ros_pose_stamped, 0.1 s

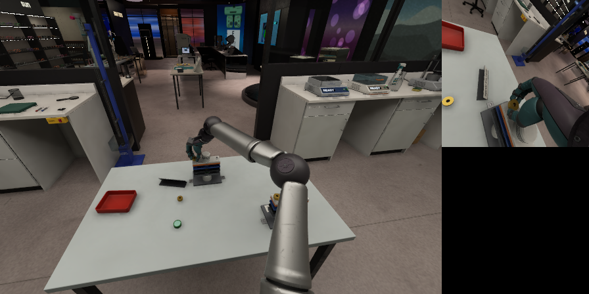R 736 72 153, 0 0 -100, 82 57 0, 18, tips 16 31 124, 23 65 125, 6 64 125, -10 42 56, -22 41 51. Base. Camera 29 130 672, 81 -22 -54, -26 -97 0
pose: {position: {x: 0.7363, y: 0.0719, z: 0.1529}, orientation: {x: -0.462, y: -0.887, z: 0.000, w: 0.001}}
gripper: {position: 0.0179}
thumb: {thumb_x: 0.0163, thumb_y: 0.0314, thumb_z: 0.1239}
index: {index_x: 0.0235, index_y: 0.0645, index_z: 0.1252}
middle: {middle_x: 0.0059, middle_y: 0.0640, middle_z: 0.1250}
ring: {ring_x: -0.0100, ring_y: 0.0415, ring_z: 0.0564}
little: {little_x: -0.0217, little_y: 0.0411, little_z: 0.0511}
base: {forward: 0.0000, left: 0.0000, turn_left: 0.000}

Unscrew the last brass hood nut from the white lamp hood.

pose: {position: {x: 0.7366, y: 0.0724, z: 0.1526}, orientation: {x: -0.591, y: -0.806, z: 0.003, w: 0.001}}
gripper: {position: 0.0212}
thumb: {thumb_x: 0.0163, thumb_y: 0.0283, thumb_z: 0.1239}
index: {index_x: 0.0235, index_y: 0.0675, index_z: 0.1252}
middle: {middle_x: 0.0064, middle_y: 0.0671, middle_z: 0.1250}
ring: {ring_x: -0.0104, ring_y: 0.0410, ring_z: 0.0567}
little: {little_x: -0.0216, little_y: 0.0400, little_z: 0.0522}
base: {forward: 0.0000, left: -0.0001, turn_left: 0.000}
